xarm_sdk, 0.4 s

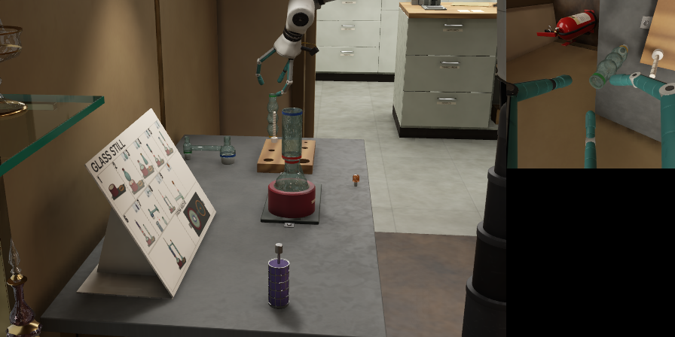R 533 -759 198, 28 -47 -84, 54 80 -27, 61, tips 0 -37 200, 32 19 200, -32 18 199. Base. Camera 510 1367 648, 4 -94 -33, -100 -4 -1
arm.set_servo_cartesian([533.0, -759.4, 198.3, -161.8, 28.4, 155.0])
arm.set_gripper_position(298)
arm.move_thumb(0.0, -36.8, 199.8)
arm.move_index(32.4, 18.7, 199.6)
arm.move_middle(-32.0, 18.4, 199.3)
base.move(0.0, 0.0, 0.0)

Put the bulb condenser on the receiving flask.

arm.set_servo_cartesian([532.6, -761.1, 155.8, -161.8, 28.3, 154.5])
arm.set_gripper_position(247)
arm.move_thumb(0.0, -30.8, 199.8)
arm.move_index(28.4, 15.7, 199.6)
arm.move_middle(-28.0, 16.3, 199.3)
base.move(-0.1, 0.2, 0.0)
